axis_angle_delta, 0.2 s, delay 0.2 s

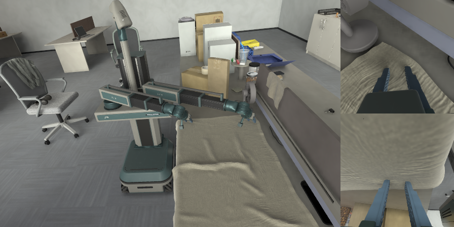R 232 422 17, -63 23 -74, -34 -94 0, 30. L 273 846 18, -52 43 -74, 63 77 1, 31. Camera 1442 433 848, -84 -10 -53, -5 99 -10

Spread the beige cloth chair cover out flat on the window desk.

right position: -1.4 0.9 -0.1; rotation: -0.41 -0.91 0.10 0.4; gripper: 3.1
left position: -0.2 1.3 -0.1; rotation: 0.63 -0.71 -0.32 0.1
